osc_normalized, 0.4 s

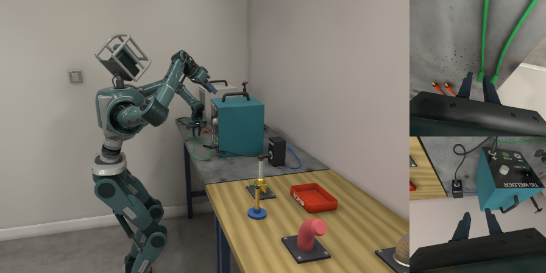R 441 -266 1252, 69 18 -70, -26 97 0, 33. L 449 195 907, 2 42 -91, -100 5 1, 24. Base. Camera 93 -1645 1487, 21 93 -30, 97 -23 -3

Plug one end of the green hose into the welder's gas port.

[0.000, 0.000, 0.000, 0.000, 0.000, 0.000, 0.40, -0.183, -0.020, 0.155, 0.062, -0.001, 0.051, 0.56, 0.000, 0.000, 0.000]
